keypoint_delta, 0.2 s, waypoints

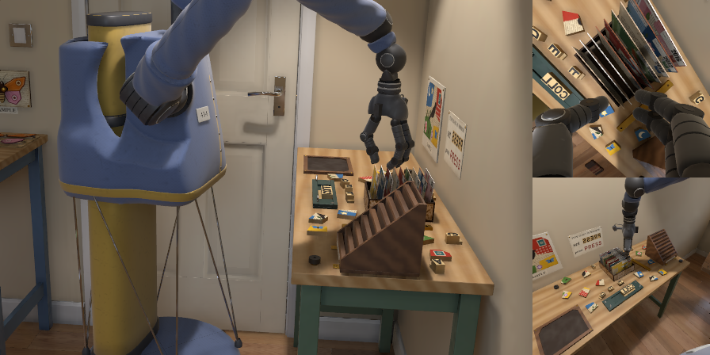R 329 437 1708, 3 100 2, 69 -1 -72, 39, tips 0 -31 176, 15 30 178, -15 30 178. Base. Camera 1414, 1 28 96, 100 -3 0

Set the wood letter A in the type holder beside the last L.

R532502448506501496486501492t500501500i500500500m500500500 B500500500
